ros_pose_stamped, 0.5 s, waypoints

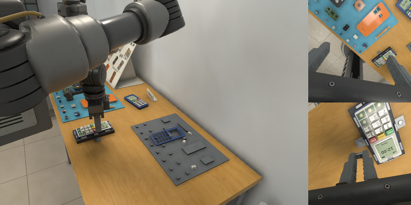R 305 -30 915, 0 -1 -100, 43 90 -1, 13. L 381 264 1172, 0 0 -100, 39 -92 0, 110. Base. Camera 48 -606 1384, 58 64 -51, 76 -65 5
right_pose: {position: {x: 0.3053, y: -0.0305, z: 0.9149}, orientation: {x: 0.220, y: 0.975, z: -0.004, w: 0.002}}
right_gripper: {position: 0.0131}
left_pose: {position: {x: 0.3811, y: 0.2644, z: 1.1723}, orientation: {x: -0.980, y: -0.197, z: 0.001, w: 0.001}}
left_gripper: {position: 0.1100}
base: {forward: 0.0000, left: 0.0000, turn_left: 0.000}

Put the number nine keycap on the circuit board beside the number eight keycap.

right_pose: {position: {x: 0.2665, y: 0.0119, z: 0.8988}, orientation: {x: 0.084, y: 0.996, z: -0.003, w: -0.001}}
right_gripper: {position: 0.0104}
left_pose: {position: {x: 0.3815, y: 0.2638, z: 1.1728}, orientation: {x: -0.980, y: -0.197, z: 0.001, w: 0.001}}
